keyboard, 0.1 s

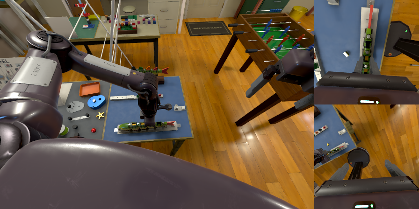R 309 271 182, 0 100 0, 95 0 -30, 110. L -36 620 260, 0 100 0, 6 0 -100, 19. Base. Head 18 59. Camera 1500, 0 86 51, 100 0 0

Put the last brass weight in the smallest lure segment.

L> r7 w2 q1 z6
